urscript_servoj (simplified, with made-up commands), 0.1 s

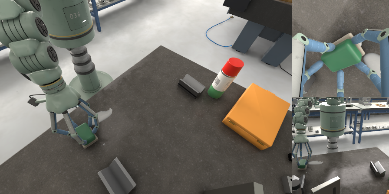R joints 40 31 -3 4 8 17 -115, 646 -383 36, 32 -8 -94, 22 98 -1, 52, tips 0 -27 191, 41 -13 190, 20 28 191, -20 28 191, -41 -13 191. Torso joints 230. Camera 930 -425 550, -34 49 -80, 78 63 6
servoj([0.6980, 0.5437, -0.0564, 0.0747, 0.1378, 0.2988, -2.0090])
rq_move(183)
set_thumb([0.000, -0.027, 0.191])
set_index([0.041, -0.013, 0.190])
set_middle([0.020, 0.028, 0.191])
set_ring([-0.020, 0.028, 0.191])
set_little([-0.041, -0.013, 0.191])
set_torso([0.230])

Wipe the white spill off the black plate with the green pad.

servoj([0.7284, 0.5119, -0.0700, 0.1335, 0.1758, 0.2548, -2.0485])
rq_move(204)
set_thumb([-0.001, -0.008, 0.185])
set_index([0.018, -0.014, 0.186])
set_middle([0.008, 0.015, 0.187])
set_ring([-0.013, 0.004, 0.184])
set_little([-0.011, -0.007, 0.183])
